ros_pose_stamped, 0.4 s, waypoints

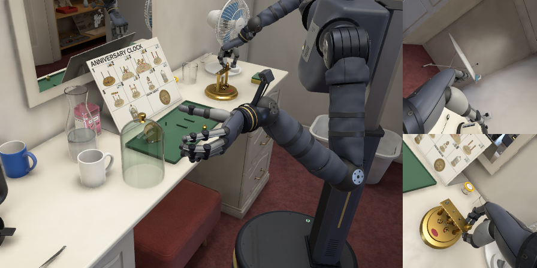R 372 -511 136, 0 0 -100, 100 -5 0, 24, tips 16 28 124, 23 67 125, 6 67 125, -10 40 66, -21 39 60. L 448 561 390, 97 20 12, 19 -98 10, 96, tips 15 12 123, 21 -106 124, 4 -106 125, -13 -107 122, -28 -104 102. Camera 373 1229 762, 5 -86 -51, -99 -9 5
right_pose: {position: {x: 0.3720, y: -0.5110, z: 0.1361}, orientation: {x: -0.723, y: -0.690, z: 0.001, w: 0.000}}
right_gripper: {position: 0.0241}
right_thumb: {thumb_x: 0.0155, thumb_y: 0.0276, thumb_z: 0.1241}
right_index: {index_x: 0.0234, index_y: 0.0666, index_z: 0.1252}
right_middle: {middle_x: 0.0064, middle_y: 0.0668, middle_z: 0.1254}
right_ring: {ring_x: -0.0098, ring_y: 0.0400, ring_z: 0.0659}
right_little: {little_x: -0.0211, little_y: 0.0388, little_z: 0.0596}
left_pose: {position: {x: 0.4475, y: 0.5614, z: 0.3899}, orientation: {x: -0.656, y: -0.103, z: -0.747, w: 0.039}}
left_gripper: {position: 0.0960}
left_thumb: {thumb_x: 0.0150, thumb_y: 0.0120, thumb_z: 0.1231}
left_index: {index_x: 0.0211, index_y: -0.1057, index_z: 0.1242}
left_middle: {middle_x: 0.0040, middle_y: -0.1062, middle_z: 0.1253}
left_ring: {ring_x: -0.0126, ring_y: -0.1069, ring_z: 0.1215}
left_little: {little_x: -0.0282, little_y: -0.1044, little_z: 0.1022}

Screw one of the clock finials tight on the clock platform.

right_pose: {position: {x: 0.3722, y: -0.5119, z: 0.1366}, orientation: {x: -0.651, y: -0.759, z: -0.001, w: 0.000}}
right_gripper: {position: 0.0244}
right_thumb: {thumb_x: 0.0156, thumb_y: 0.0276, thumb_z: 0.1241}
right_index: {index_x: 0.0234, index_y: 0.0667, index_z: 0.1252}
right_middle: {middle_x: 0.0064, middle_y: 0.0669, middle_z: 0.1254}
right_ring: {ring_x: -0.0098, ring_y: 0.0401, ring_z: 0.0658}
right_little: {little_x: -0.0209, little_y: 0.0387, little_z: 0.0597}
left_pose: {position: {x: 0.4474, y: 0.5616, z: 0.3897}, orientation: {x: -0.656, y: -0.103, z: -0.747, w: 0.039}}
